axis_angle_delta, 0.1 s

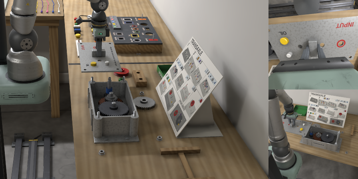R 358 81 185, 1 0 -100, 0 100 0, 26. Camera 173 -1766 957, 17 87 -46, 99 -16 6

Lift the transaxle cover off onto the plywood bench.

position: -0.5 4.6 -2.1; rotation: 0.71 0.37 0.61 0.5; gripper: 0.0
